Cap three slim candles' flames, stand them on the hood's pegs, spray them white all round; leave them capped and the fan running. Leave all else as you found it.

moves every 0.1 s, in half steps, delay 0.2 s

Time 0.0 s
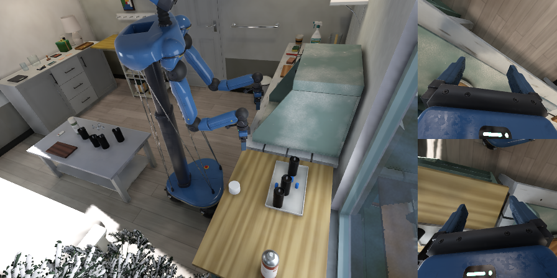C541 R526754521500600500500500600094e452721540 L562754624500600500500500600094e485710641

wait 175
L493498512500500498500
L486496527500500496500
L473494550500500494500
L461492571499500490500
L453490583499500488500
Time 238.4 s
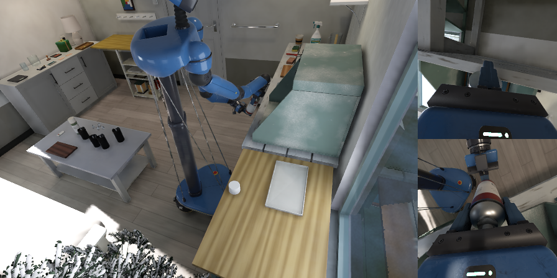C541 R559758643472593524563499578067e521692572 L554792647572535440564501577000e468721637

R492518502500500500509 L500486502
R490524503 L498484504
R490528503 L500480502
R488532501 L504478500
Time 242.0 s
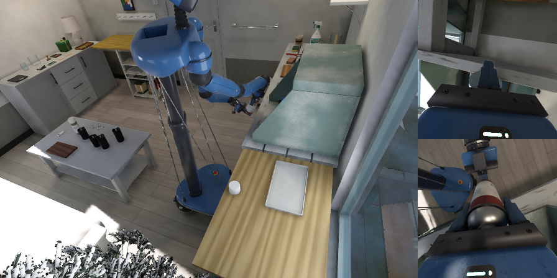C541 R559761645471593522562501579069e523689575 L553791647571537441563502577000e467721635

hold
hold
hold
hold
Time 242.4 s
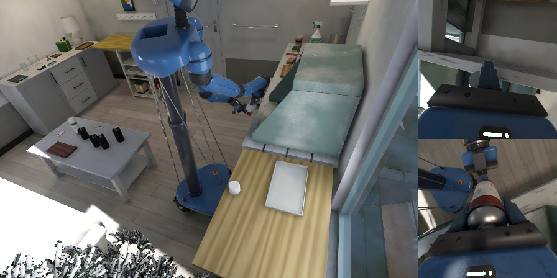C541 R559761645471593522562501579069e523689575 L553791647571537441563502577000e467721635

hold
hold
hold
hold
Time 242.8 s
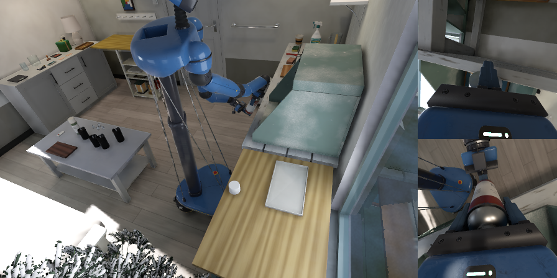C541 R559761645471593522562501579069e523689575 L553791647571537441563502577000e467721635

hold
hold
hold
hold
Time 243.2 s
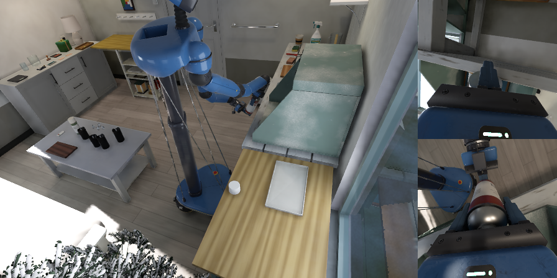C541 R559761645471593522562501579069e523689575 L553791647571537441563502577000e467721635

hold
hold
hold
hold
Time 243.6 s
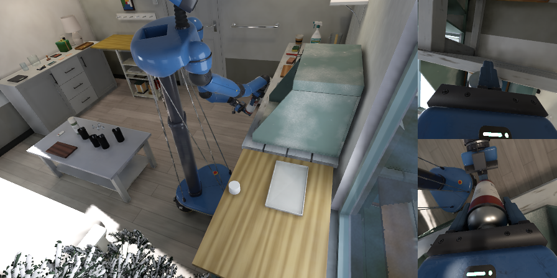C541 R559761645471593522562501579069e523689575 L553791647571537441563502577000e467721635

hold
hold
hold
hold
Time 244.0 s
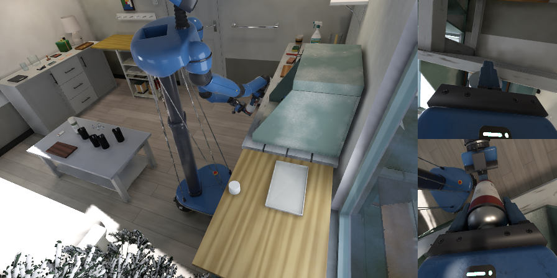C541 R559761645471593522562501579069e523689575 L553791647571537441563502577000e467721635

hold
hold
hold
hold
